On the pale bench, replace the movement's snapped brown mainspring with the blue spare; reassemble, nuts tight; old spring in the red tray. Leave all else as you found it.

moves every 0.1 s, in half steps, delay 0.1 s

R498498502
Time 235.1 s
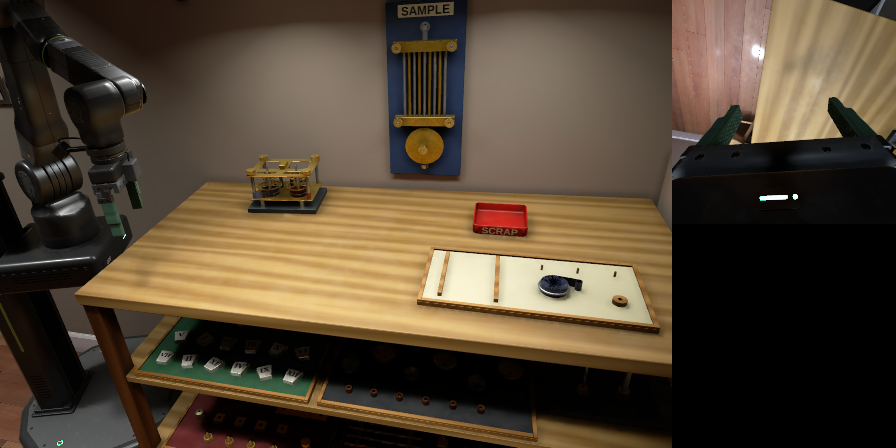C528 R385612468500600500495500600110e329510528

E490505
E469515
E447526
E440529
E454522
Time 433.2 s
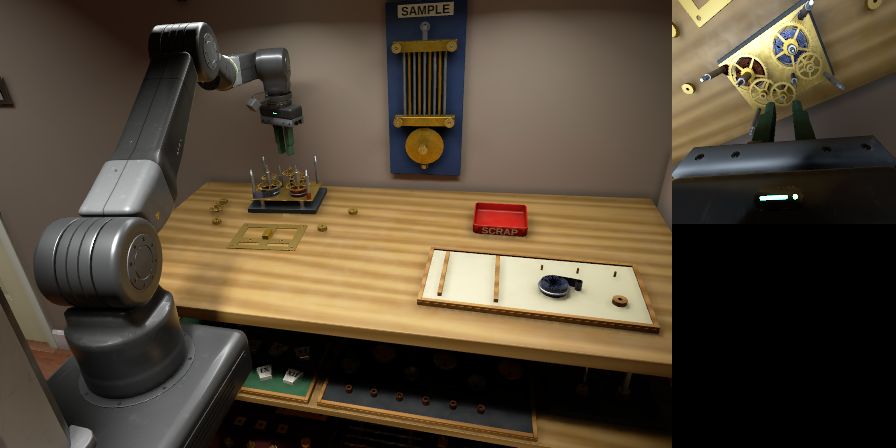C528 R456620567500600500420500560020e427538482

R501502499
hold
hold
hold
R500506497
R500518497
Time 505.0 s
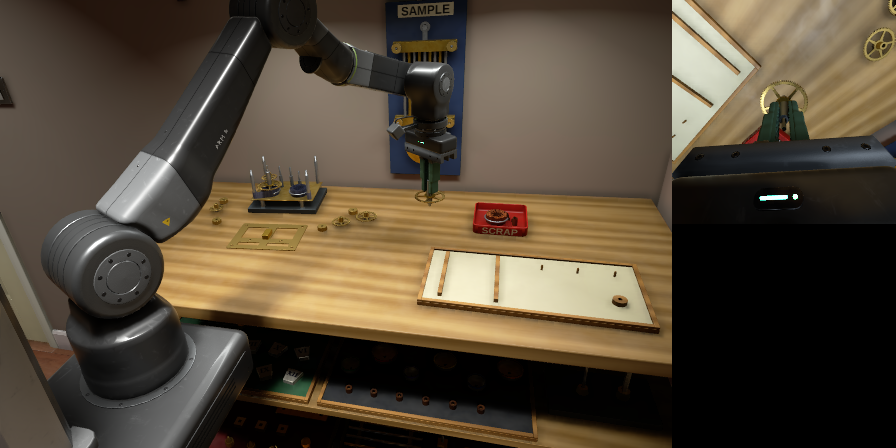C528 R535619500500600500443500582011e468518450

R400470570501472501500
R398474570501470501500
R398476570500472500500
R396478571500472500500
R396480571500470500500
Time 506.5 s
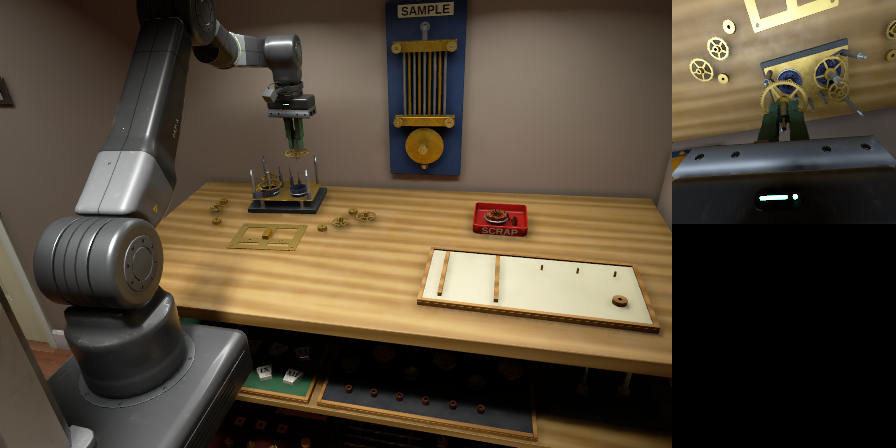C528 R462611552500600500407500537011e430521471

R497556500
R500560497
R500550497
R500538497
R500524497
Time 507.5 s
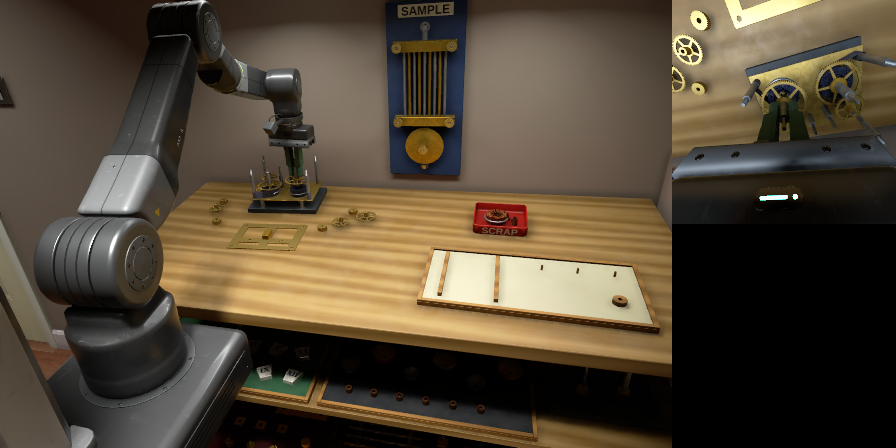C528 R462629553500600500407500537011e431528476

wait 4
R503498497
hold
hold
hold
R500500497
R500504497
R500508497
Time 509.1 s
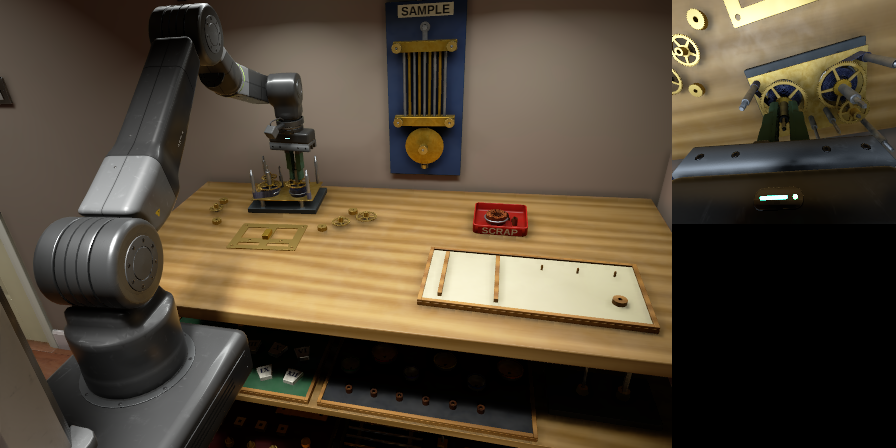C528 R462631552500600500407500537011e431529476

R500510497
R499510499
R499510499
hold
hold
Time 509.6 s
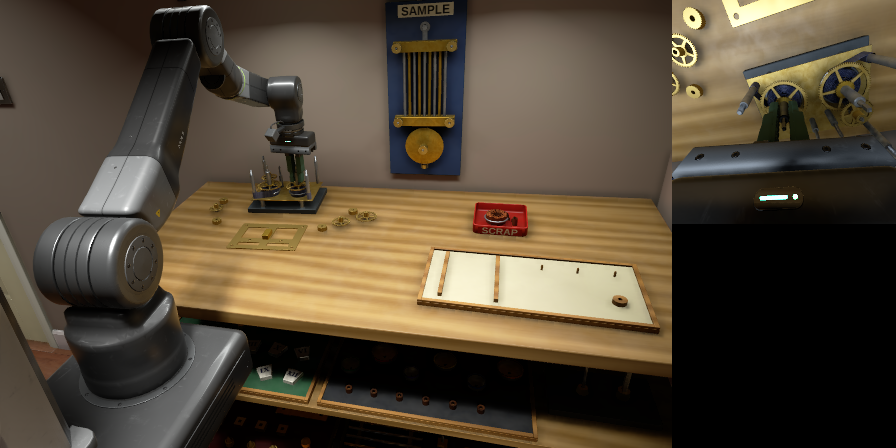C528 R462633552500600500407500537011e431530477

R500498497
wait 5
R499498499500500500510
R499498499500500500509
hold
hold
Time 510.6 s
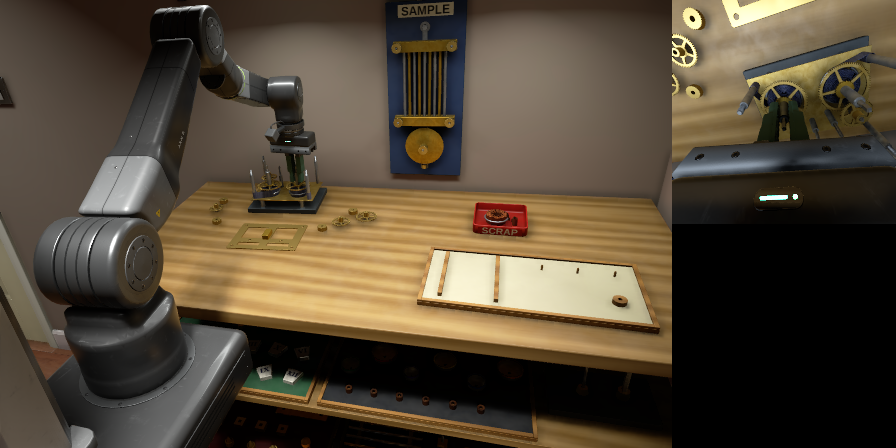C528 R462633552500600500407500537012e431530477

hold
hold
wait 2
R500490497
R500476497
R500456497
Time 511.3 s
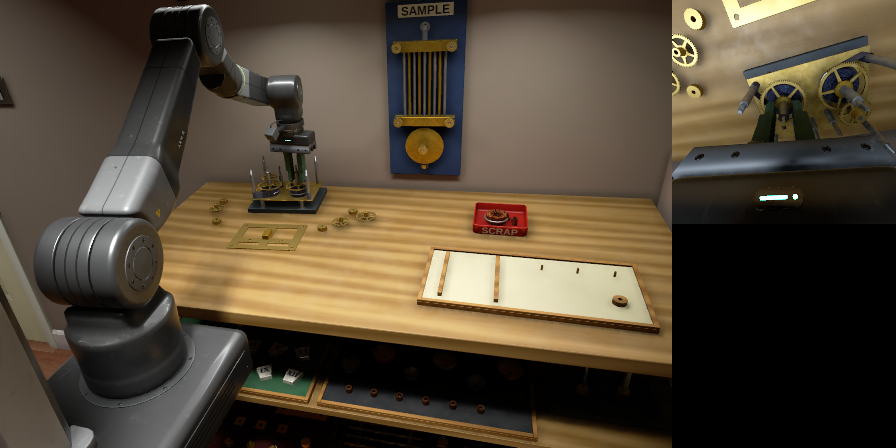C528 R462631552500600500407500537020e431529476

R501440499
R507440493
R520452486
R543468472500504500500
R565482458500508500500
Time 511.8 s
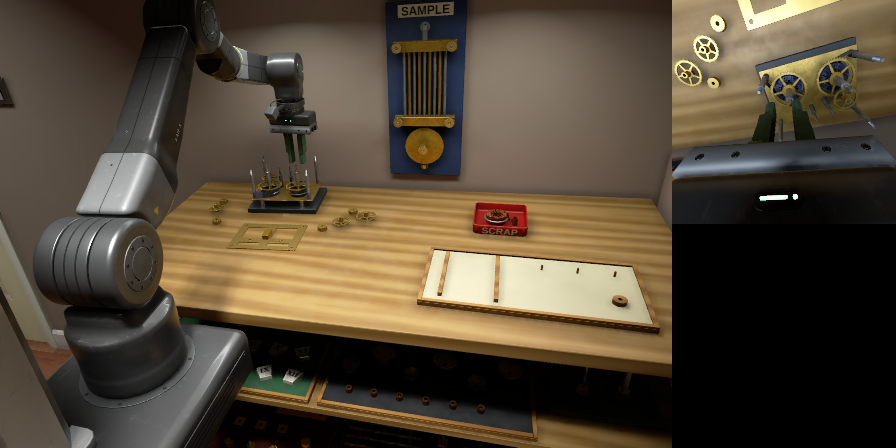C528 R467618550500600500408500538020e433522471

R587496446500512500500
R597508439500518500500
R601522437500520500500
R600536439500520497500
R590554443499520499500
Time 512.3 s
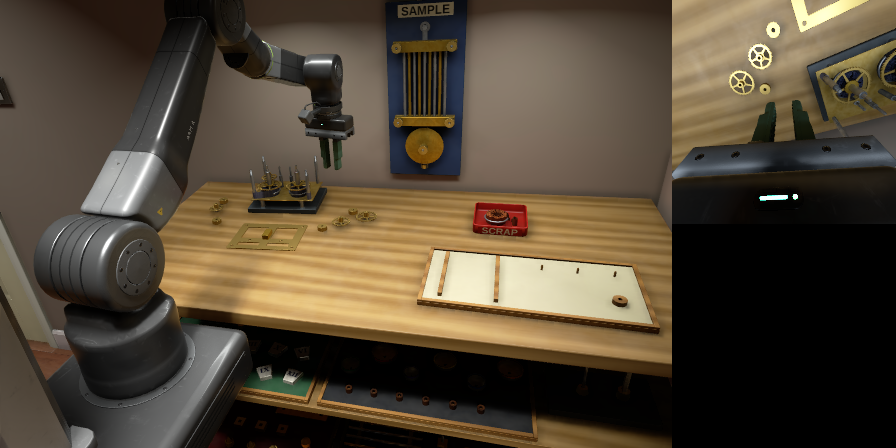C528 R492622534500600500415500552020e446521466

R575566451500518500500
R553570465500510500500
R533566479501506499500
R514552489
R504534493
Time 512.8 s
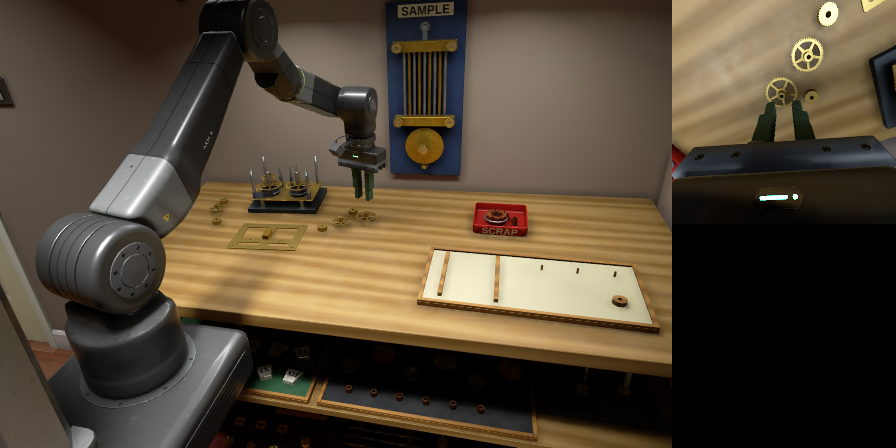C528 R505640526500600501420500560020e456528467

R501518496
R500508497
R499502499
hold
hold
hold
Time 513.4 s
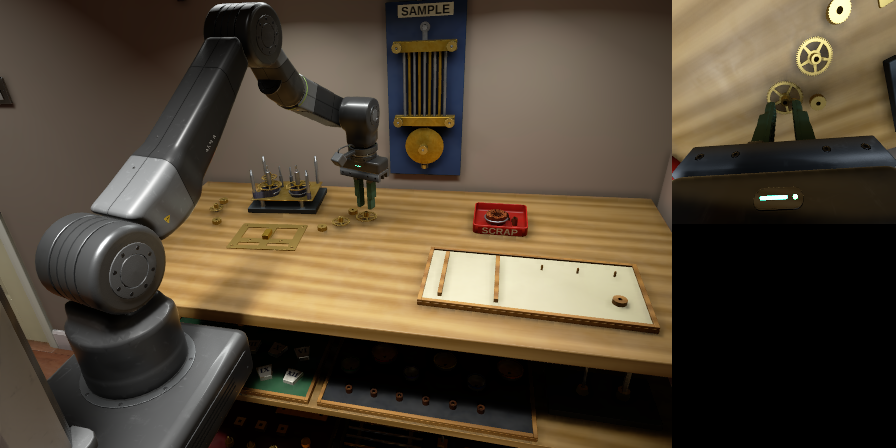C528 R506643526500600501420500560020e457530468

hold
R497498500
hold
R497498500
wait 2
R499508499
R499518499
R497524497
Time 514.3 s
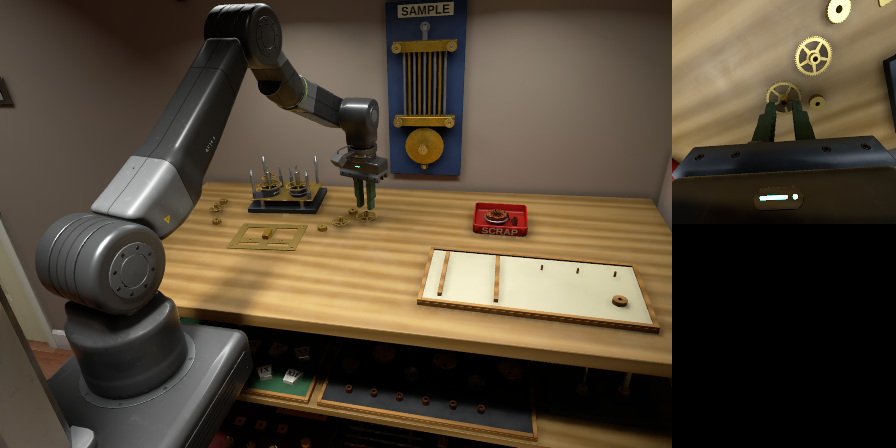C528 R506645526500600501420500560020e457531469

R497522497
R499516499
R500508500
R499502499
hold
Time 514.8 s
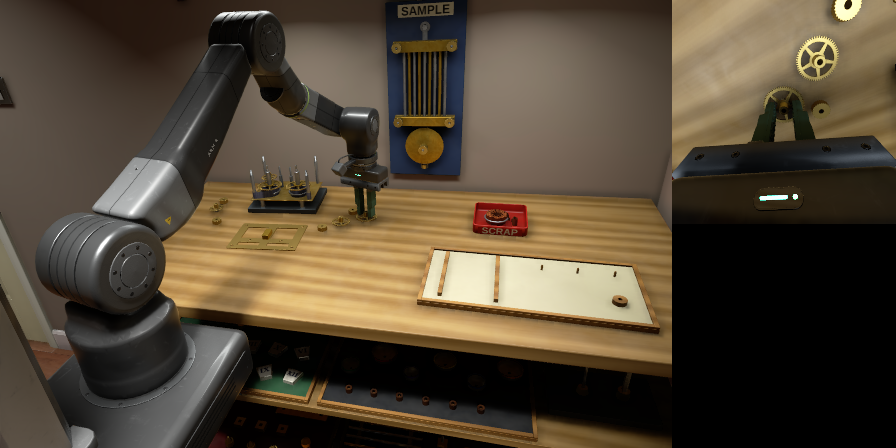C528 R506649526500600501420500560020e457533470

hold
hold
R499498499500500500480
hold
hold
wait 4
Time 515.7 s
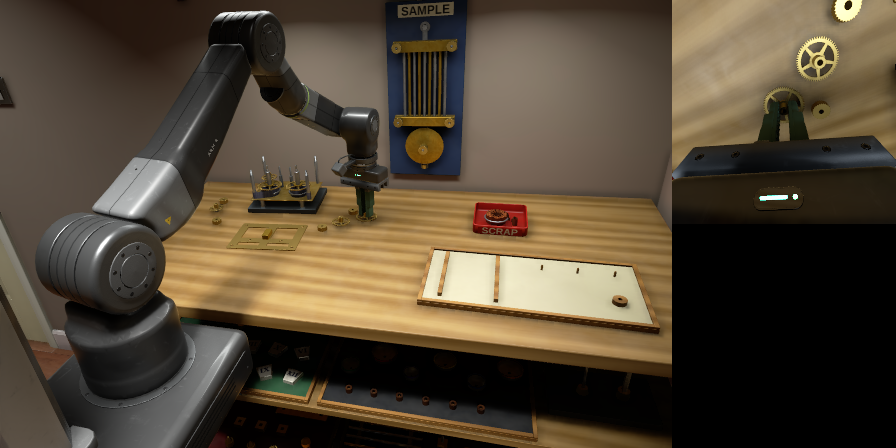C528 R505649526500600500420500560010e457533470

hold
R499490499
R499478499
R496456501
R490438504
R474420517
R459414532
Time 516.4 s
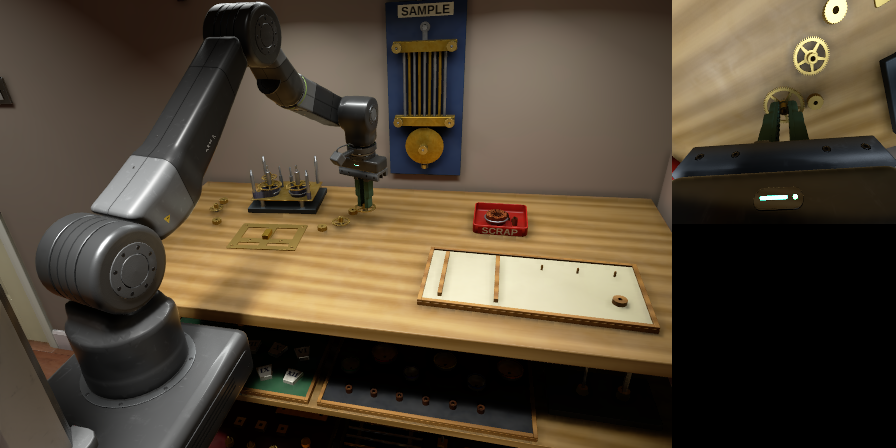C528 R504638527500600501420500560010e454527467

R442416546
R430424557
R420434564
R416444566
R413454569
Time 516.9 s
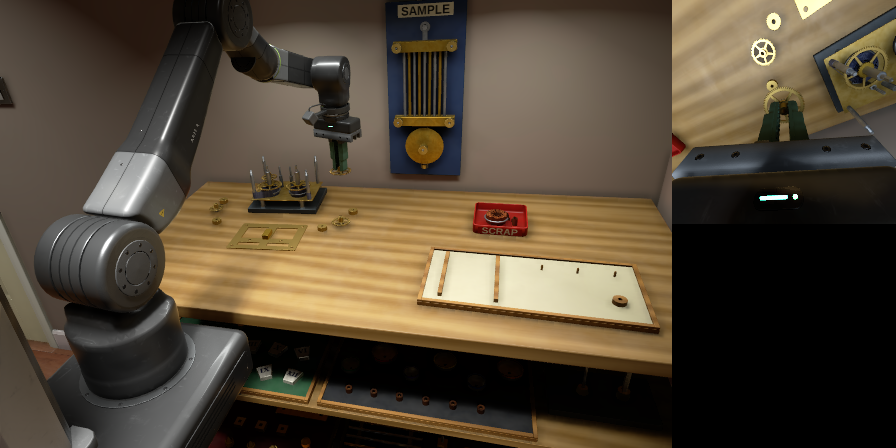C528 R487618542500600500420500560010e442522469

R413466571
R417482567
R427496557500500500500
R446512542
R463526528
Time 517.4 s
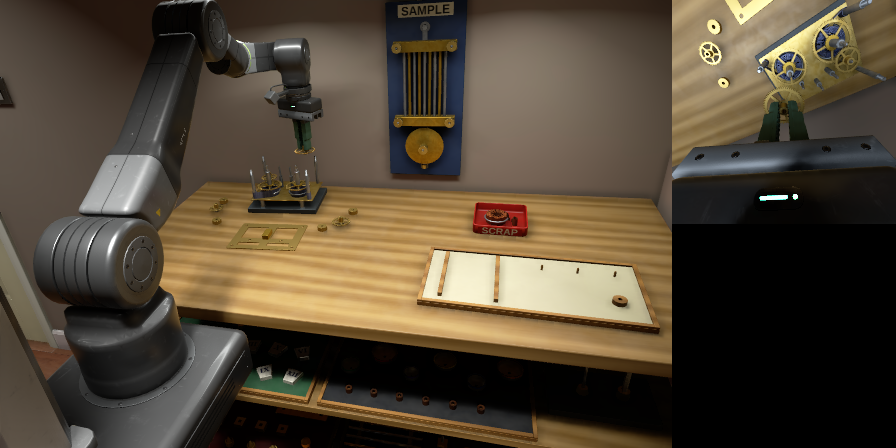C528 R466613559501600500420501560010e431530477

R483540514
R493546504
R500538497
R500526497
R500514497
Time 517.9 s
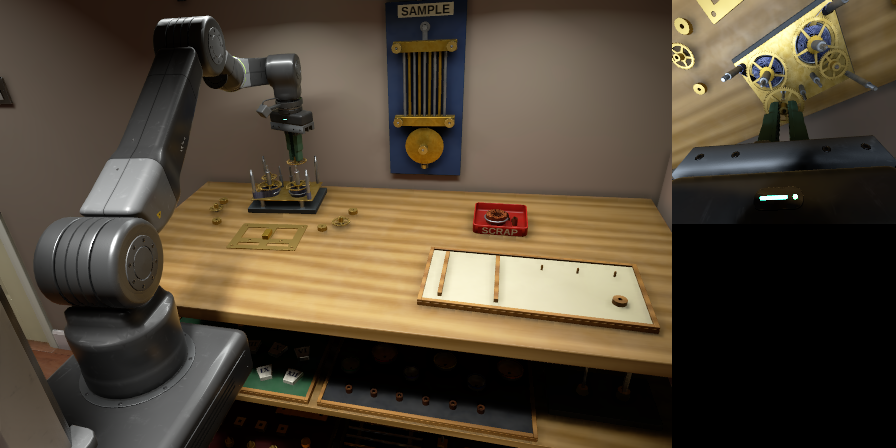C528 R462623562500600500420500560010e431535480

R500508497
hold
hold
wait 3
R501498499
hold
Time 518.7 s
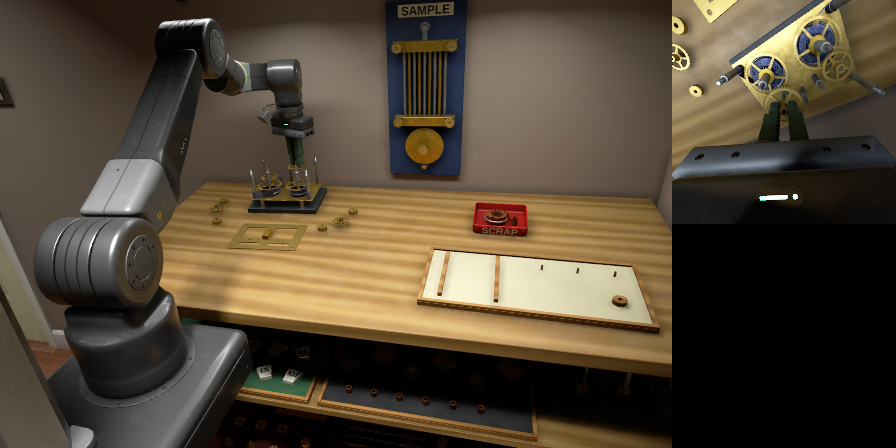C528 R462625562500600500420500560010e431535480

hold
hold
hold
R500500497
R500506497
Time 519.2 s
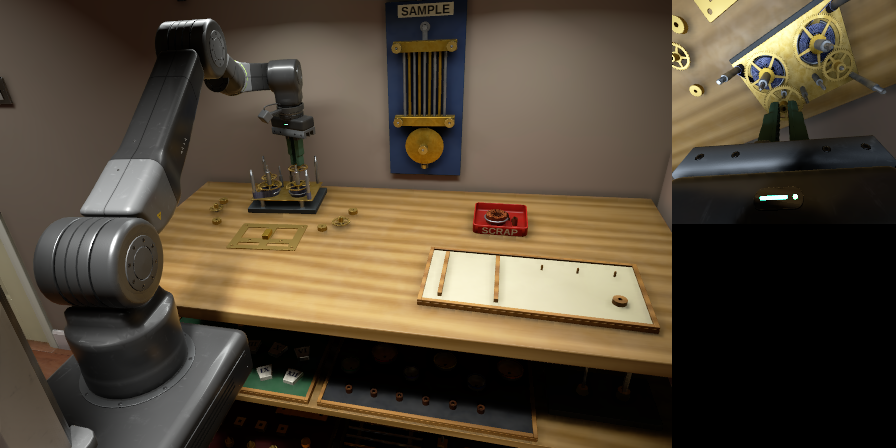C528 R462625562500600500420500560010e431536480

R500508497
R500510497
R500508497
R500510497
R500508497
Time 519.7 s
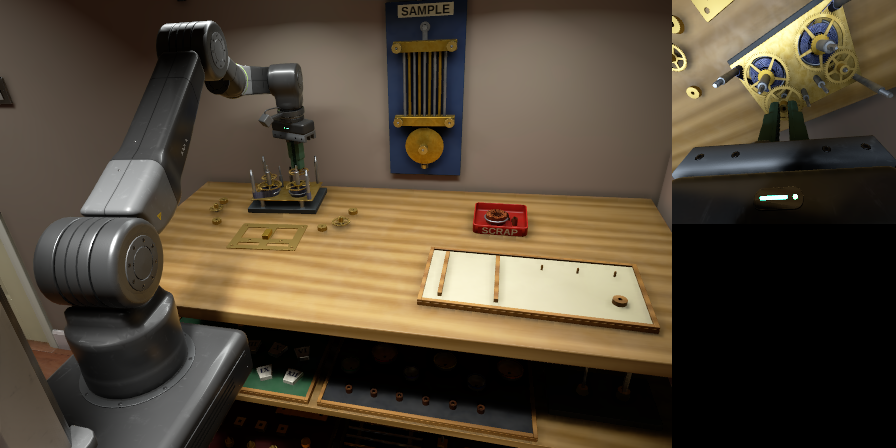C528 R463628562500600500420500560010e431537481

R500510497
R500508497
R500508497
R500508497
R500510497
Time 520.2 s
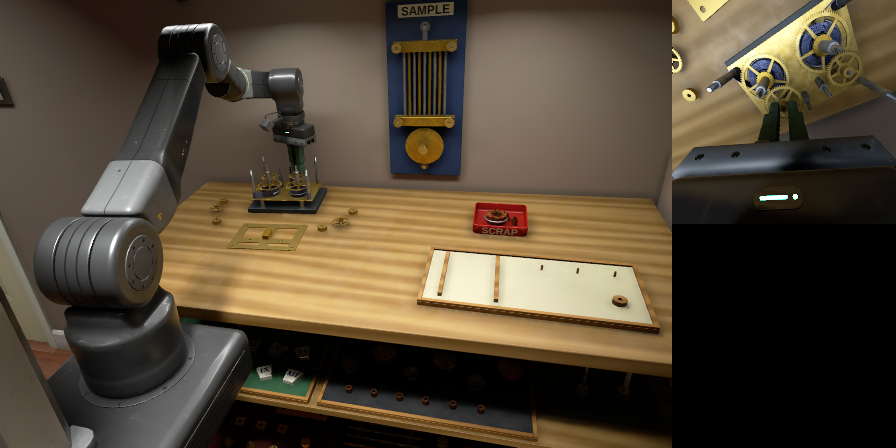C528 R462631562500600500420500560010e431538481

R500510497
R500508497
R500514497
R500498497
hold
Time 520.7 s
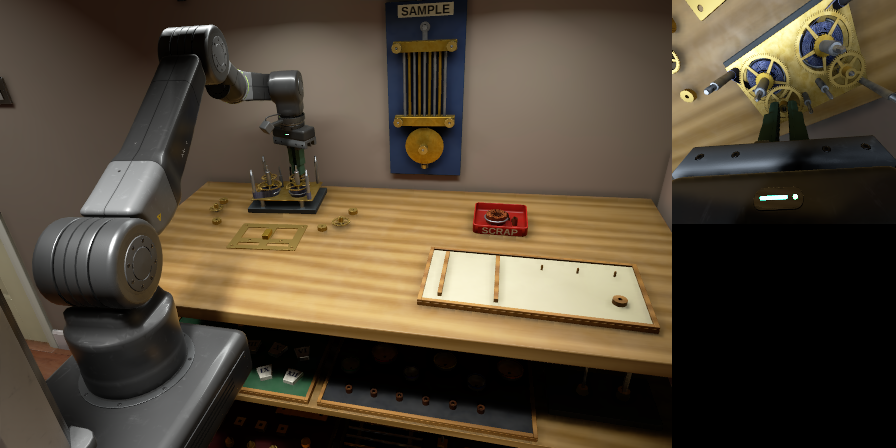C528 R462632562500600500420500560010e431538481

hold
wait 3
R500500497
R500504497
R500508497
R500510497
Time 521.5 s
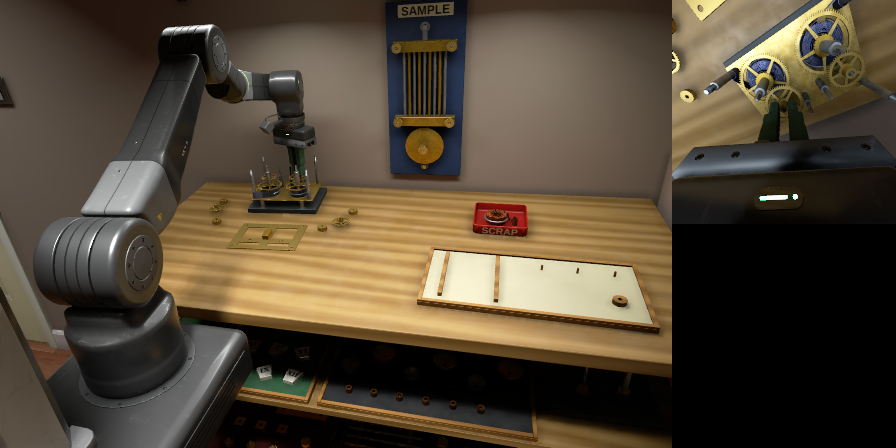C528 R462632562500600501420500560010e431538481

R500514497
R500500500
R500500497
hold
R500500497
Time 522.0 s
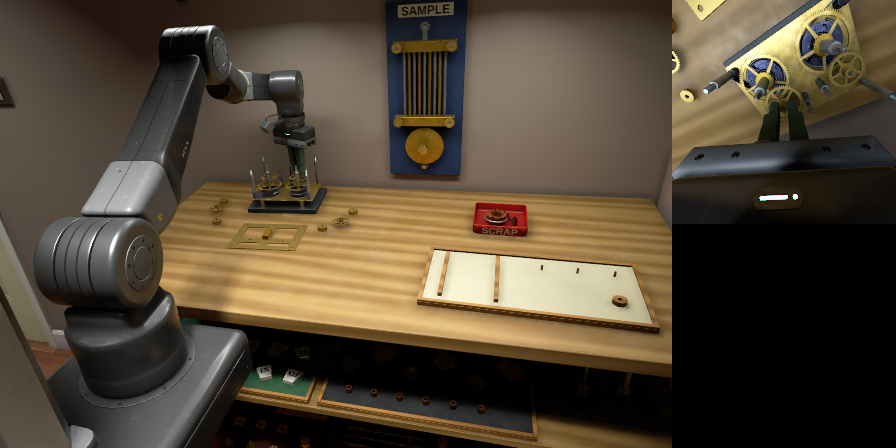C528 R463632562500600500420500560010e431538481

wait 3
R500502497
R500506497
R500510497
R500512497
R500516497
R500520497
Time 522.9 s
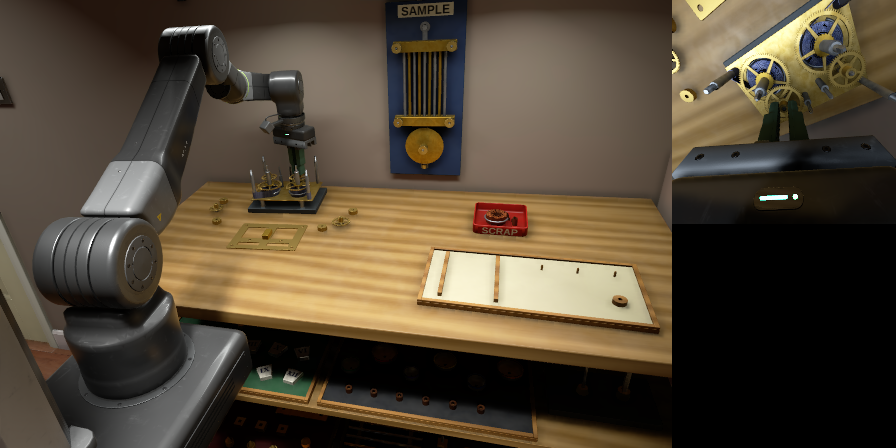C528 R463632562500600501420500560010e431539482

R500498497
hold
R500496497
hold
hold
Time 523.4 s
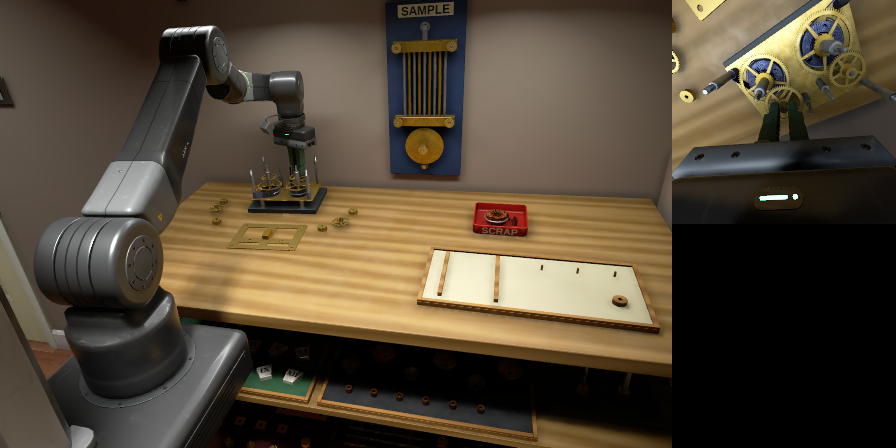C528 R463632562500600500420500560010e431538481

hold
R500488497
R500478497
R500470497
R500470497
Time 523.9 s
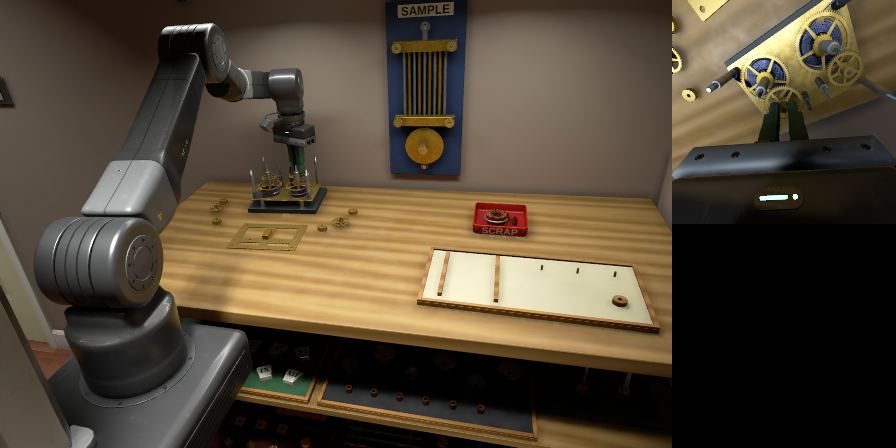C528 R463629562500600500420500560010e431536481

R500478497
R500488497
hold
hold
R499498499
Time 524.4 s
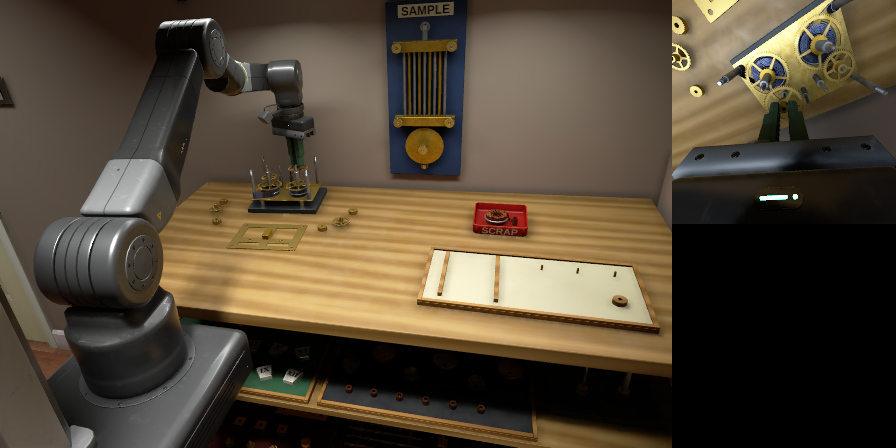C528 R462625562500600500420500560010e431535480

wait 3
R501500499
R501504501
R501508501
R500510500
R501510499
R501510499
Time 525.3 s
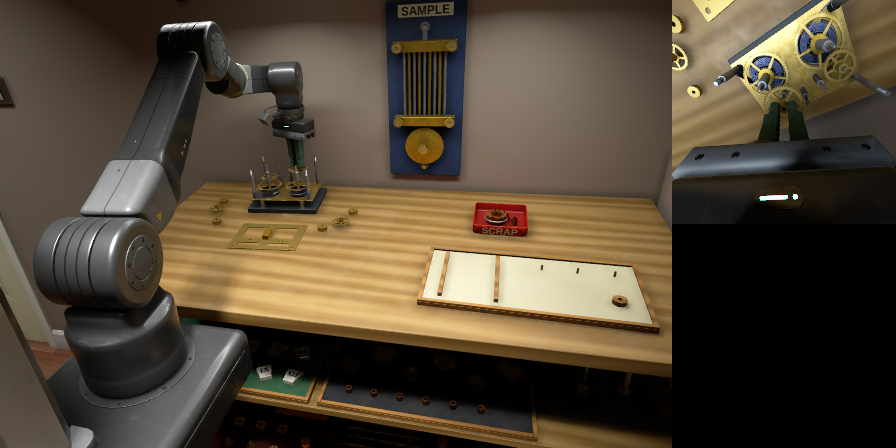C528 R463627562500600500420500560010e431537481

R501510499
R500510500
R500508500
R501508499
R501510499
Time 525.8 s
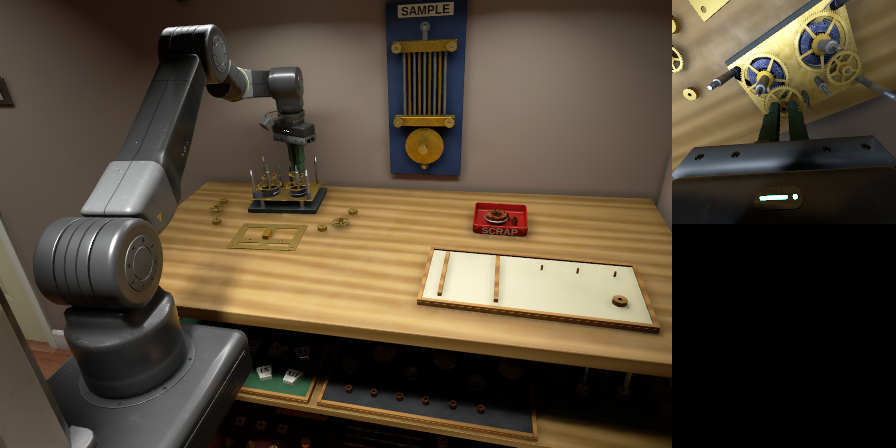C528 R462630562500600500420500560010e431538481

R501510499
R500508500
R500508500
R500508500
R501498499
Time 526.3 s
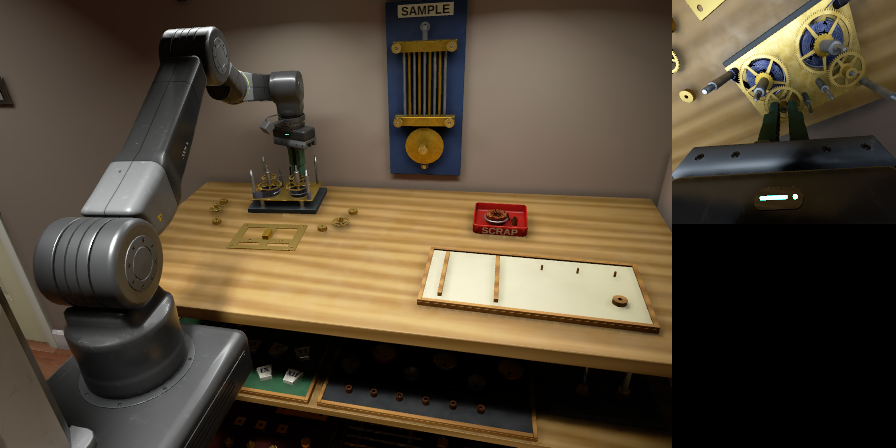C528 R463632562500600500420500560010e431539482

hold
hold
hold
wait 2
R500498500500500500510
hold
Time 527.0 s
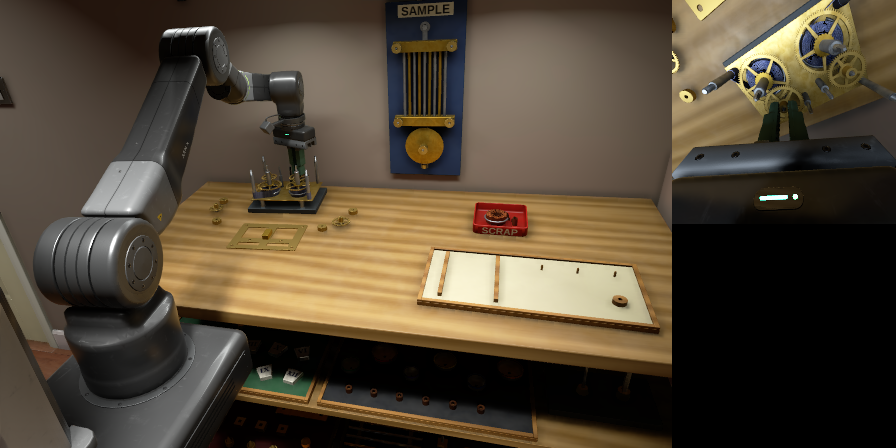C528 R463632562500600500420500560010e431539482

hold
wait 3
R500498497
hold
hold
R500488497
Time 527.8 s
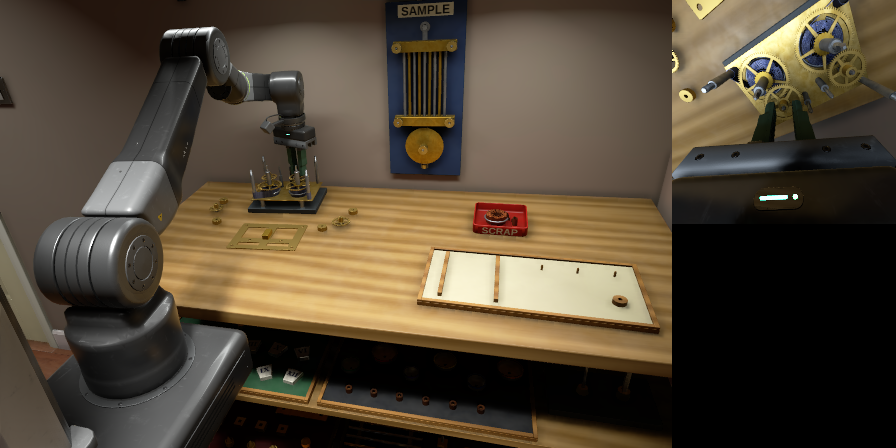C528 R463632562500600500420500560020e431539482

R500476497
R500456497
R500442497
R507440487
R516452473
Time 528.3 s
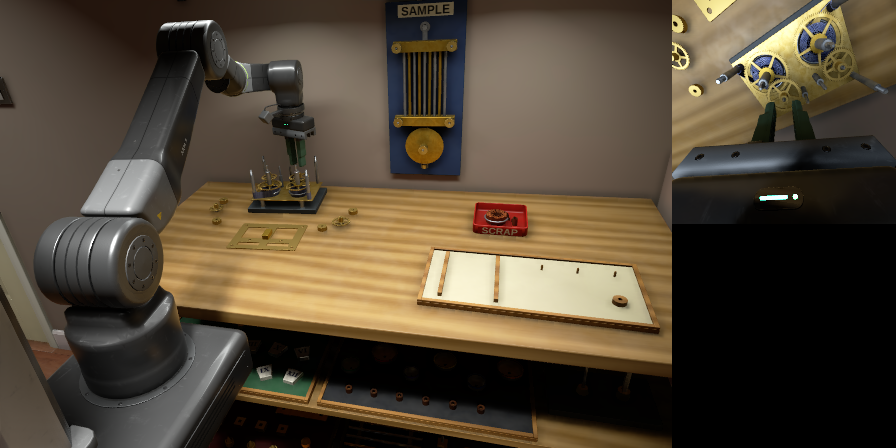C528 R463622562500600500420500560020e431534479

R532464449
R544476428
R559488409
R565502400
R566524399
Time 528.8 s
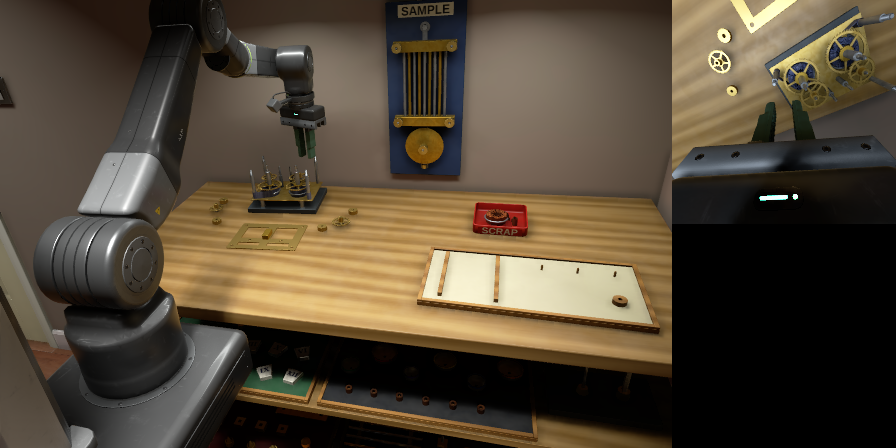C528 R474616545500600500420500560020e437518467

R560542404
R550560420
R539572437
R524578459
R513572476
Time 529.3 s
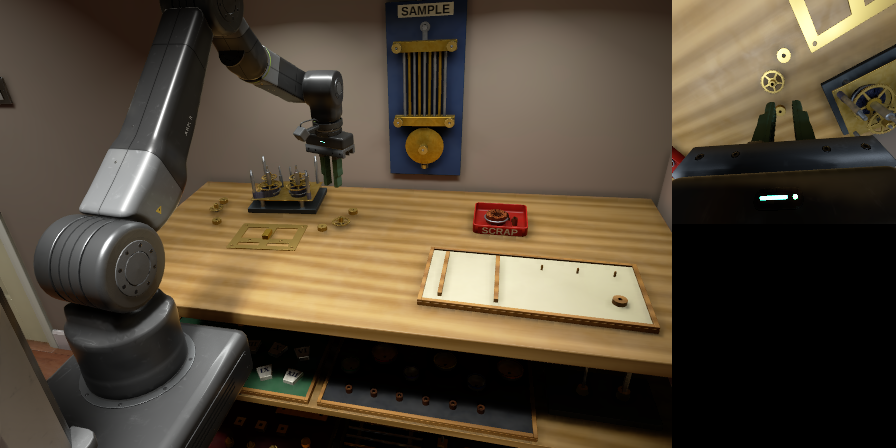C528 R488631524500600500420500560020e446517463

R507554487
R501534493
R500518497
R499508499
R499502499
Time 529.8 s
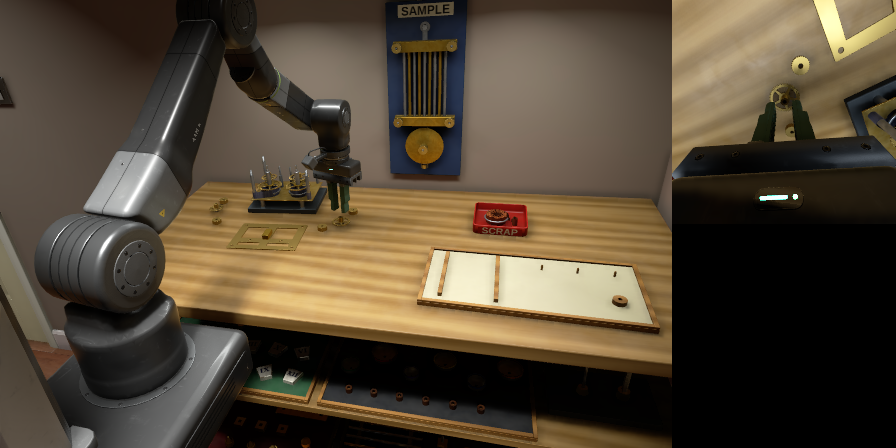C528 R490642522500600500420500560020e448522466

hold
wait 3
R497500500
hold
hold
hold
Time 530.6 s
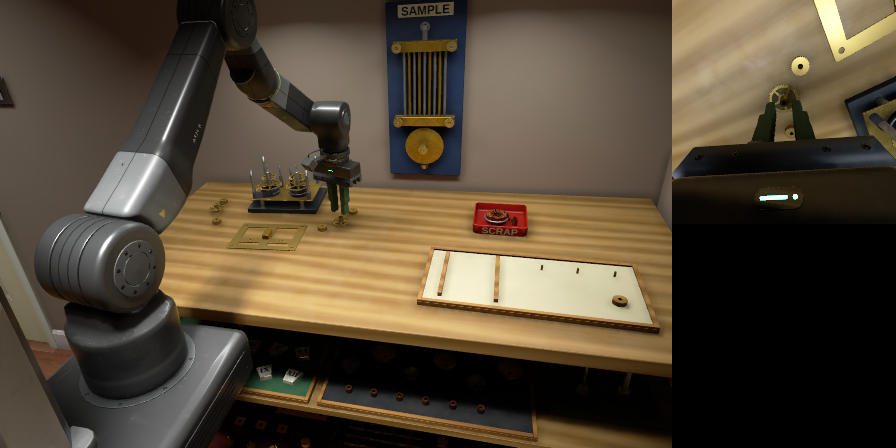C528 R489643522500600500420500560020e448522466

R499508499
R499516499
R499522499
R499522499
R500518497
R500510497
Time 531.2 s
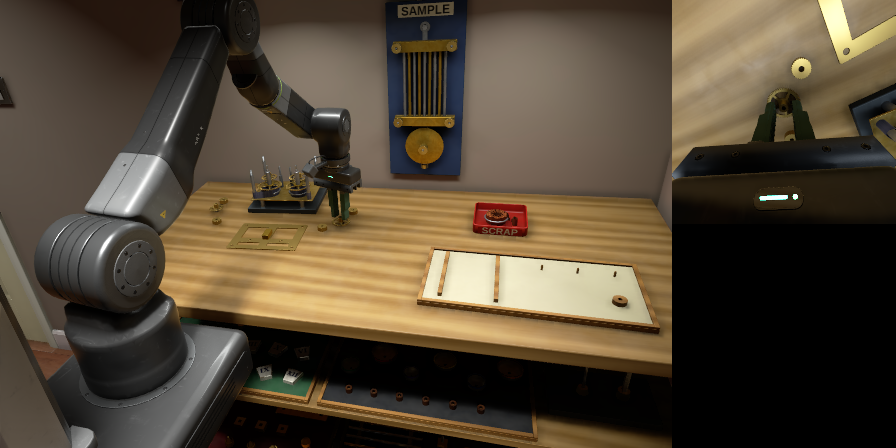C528 R489648522500600500420500560020e449525468

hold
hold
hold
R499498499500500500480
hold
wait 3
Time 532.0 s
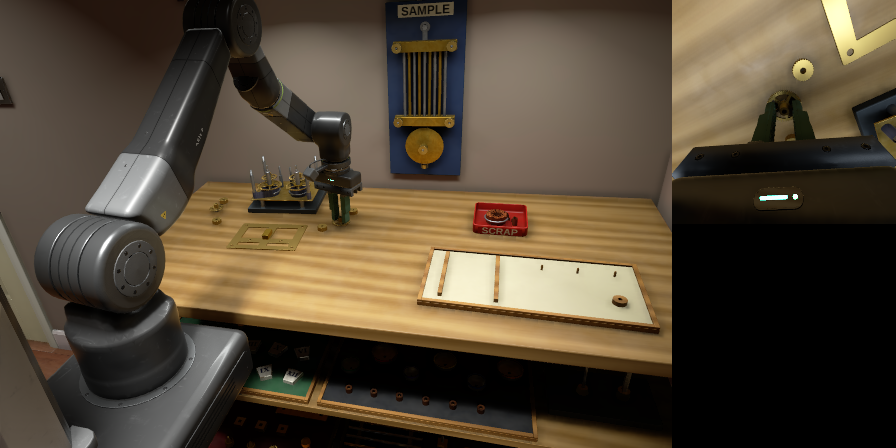C528 R489649522500600500420500560015e449525468

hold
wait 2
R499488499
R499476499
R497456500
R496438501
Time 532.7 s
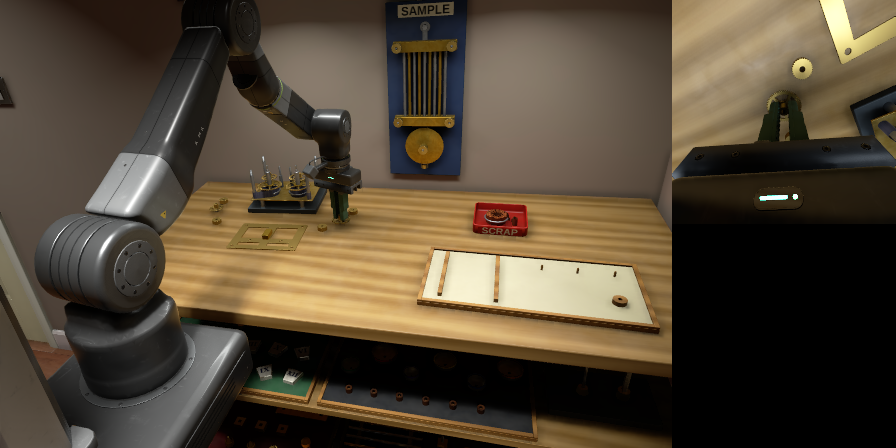C528 R489645522500600500420500560011e448523467

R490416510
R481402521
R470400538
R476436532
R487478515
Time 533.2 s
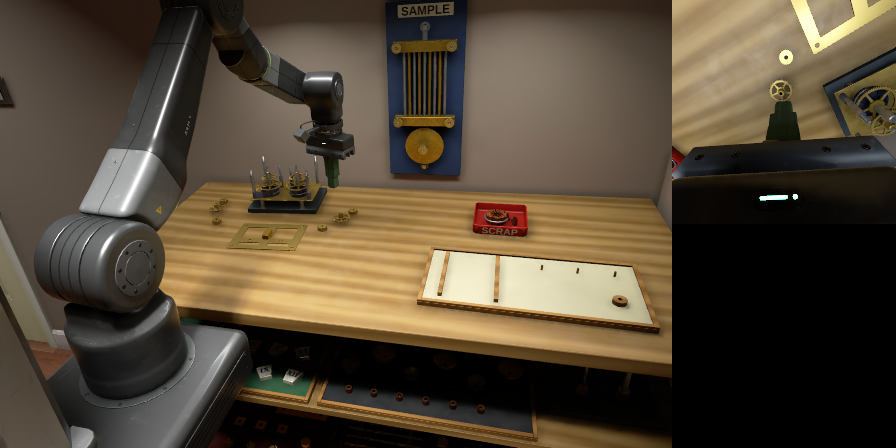C528 R485622528500600500420500560000e442514462

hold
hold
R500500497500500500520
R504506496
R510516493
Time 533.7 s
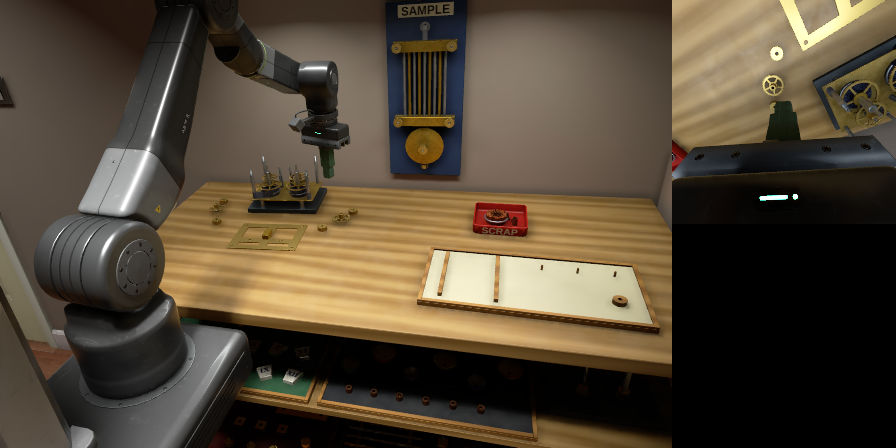C528 R484622529500600500420500560000e442515462

R517534492
R520552489
R517566489
R514568492
R509554494
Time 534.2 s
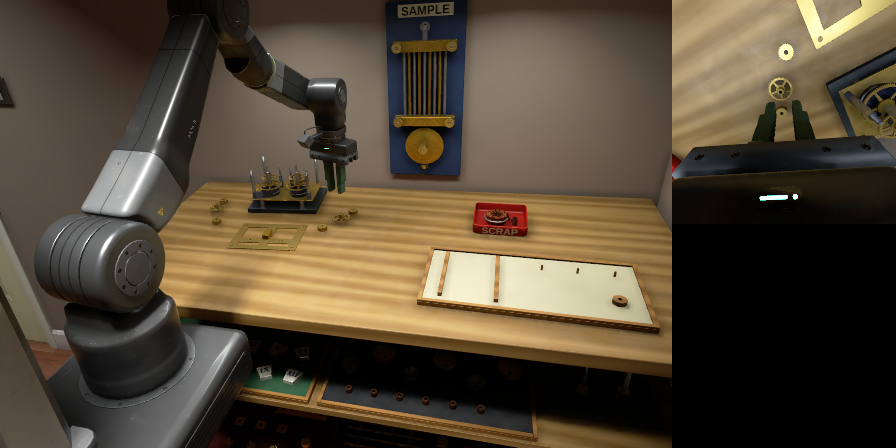C528 R489635527500600499420500560020e447522466

R503536497
R499518499
R499508499
hold
hold
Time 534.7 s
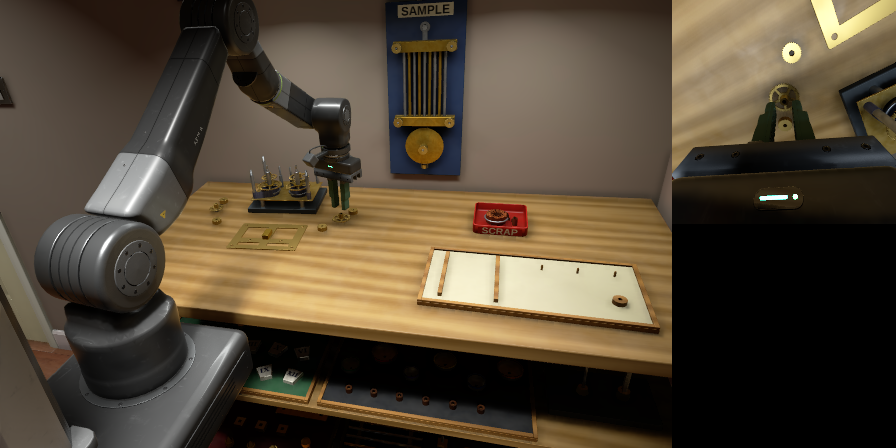C528 R490642526500600499420500560020e448525468

hold
R497508497
R497518497
R499524499
R499522499
R499516499
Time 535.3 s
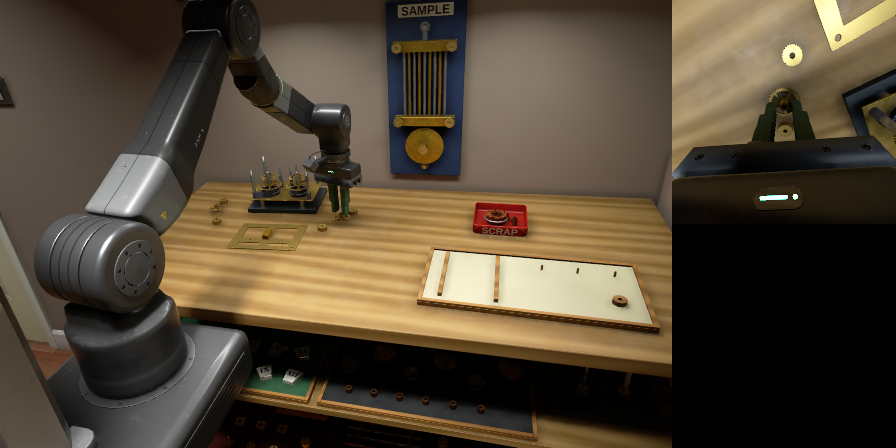C528 R490647526500600499420500560020e448527470

R499510499
hold
hold
hold
R499498499500500500480
hold
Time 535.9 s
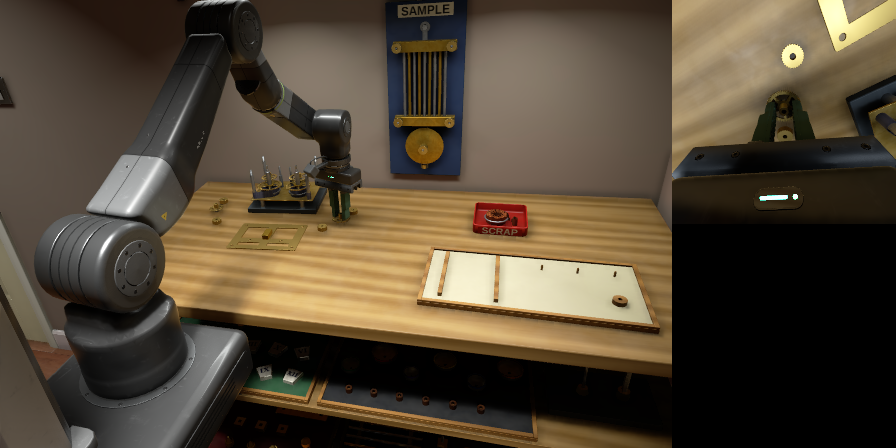C528 R490649526500600499420500560020e449528470

hold
hold
hold
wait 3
R500490497
R499476499
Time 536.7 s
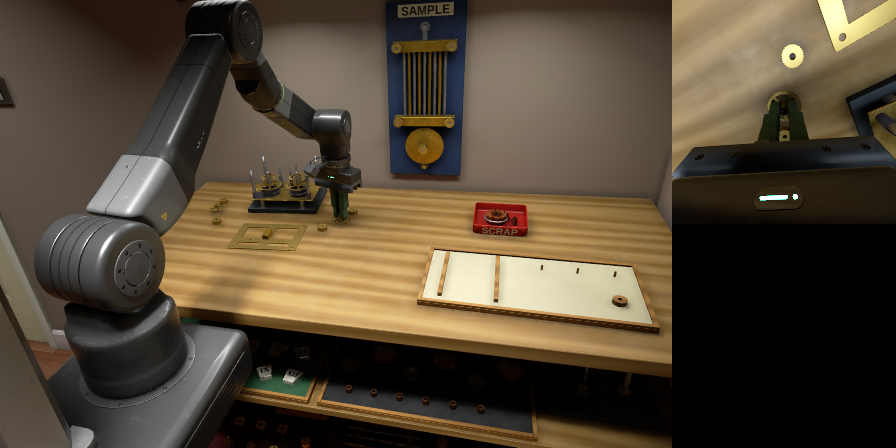C528 R490648526500600499420500560010e449528470

R499456499
R496440501
R493418507
R484402515
R471398531
